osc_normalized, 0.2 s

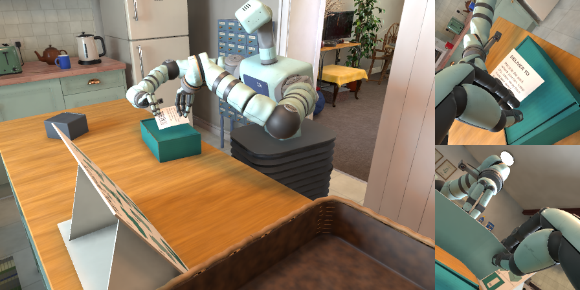R 549 22 147, -10 84 -53, 9 54 84, 0, tips 13 33 104, 17 42 105, 3 41 105. L 480 115 163, 8 -6 -100, -19 98 -7, 3, tips 13 -32 104, 18 -47 105, 3 -47 106. Base. Camera 825 1113 522, -38 -82 -41, -90 43 -1

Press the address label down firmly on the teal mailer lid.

[-0.005, -0.048, -0.113, 0.009, -0.162, 0.031, 1.00, 0.000, 0.000, 0.000, 0.000, 0.000, 0.000, 0.000, 0.000, 0.000, 0.032, -0.240, -0.062, 0.000, 0.000, 0.000, 0.94, 0.000, 0.000, 0.000, 0.000, 0.000, 0.000, 0.000, 0.000, 0.000, 0.000, 0.000, 0.000]
